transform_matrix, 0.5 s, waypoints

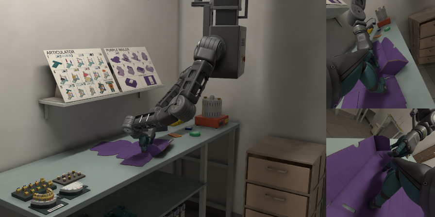R 434 50 14, 18 2 -98, -7 100 0, 69, tips 15 -11 122, 15 103 124, 6 44 74, -10 40 66. L 397 175 41, -18 -12 -98, -9 99 -11, 21, tips 17 -22 107, 17 -72 108, 6 -43 73, -10 -40 65. Base. Camera -300 1972 671, 31 -93 -20, -95 -32 0
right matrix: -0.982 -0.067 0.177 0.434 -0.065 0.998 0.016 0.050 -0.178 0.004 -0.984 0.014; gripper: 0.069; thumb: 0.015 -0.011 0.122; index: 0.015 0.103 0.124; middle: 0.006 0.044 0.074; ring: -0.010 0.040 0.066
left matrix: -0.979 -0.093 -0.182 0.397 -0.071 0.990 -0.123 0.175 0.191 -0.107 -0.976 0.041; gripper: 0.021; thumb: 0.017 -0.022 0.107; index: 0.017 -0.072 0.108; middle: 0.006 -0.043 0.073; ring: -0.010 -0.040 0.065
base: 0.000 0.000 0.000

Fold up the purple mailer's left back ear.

right matrix: -0.982 -0.086 0.167 0.427 -0.086 0.996 0.004 0.044 -0.167 -0.011 -0.986 0.001; gripper: 0.055; thumb: 0.012 -0.008 0.122; index: 0.022 0.091 0.127; middle: 0.007 0.044 0.075; ring: -0.010 0.040 0.067
left matrix: -1.000 -0.030 0.000 0.447 -0.030 0.989 -0.142 0.192 0.004 -0.142 -0.990 0.046; thumb: 0.016 -0.022 0.106; ring: -0.010 -0.040 0.066
